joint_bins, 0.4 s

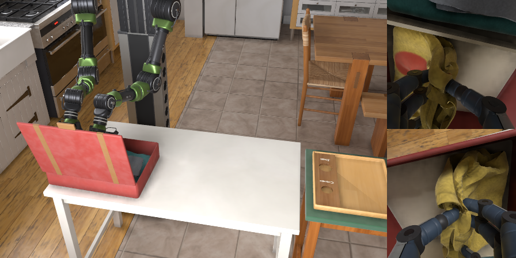R joints -16 23 84 -10 -65 -154, 666 -50 96, 5 14 -99, -99 11 -4, 2, tips 0 2 142, 12 22 144, -12 20 147. L joints -15 25 81 -8 -64 -153, 679 54 95, 5 -17 -98, 99 14 3, 5, tips 0 -2 142, 12 -26 145, -12 -21 146. Torso joints 618. Base. Camera 2033 859 1232, -80 -21 -56, -24 97 -1

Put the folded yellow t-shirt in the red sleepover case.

131 142 98 131 137 125 0 128 128 128 128 128 128 128 128 128 129 142 97 127 138 128 0 128 128 128 128 128 128 128 128 128 128 128 128 128
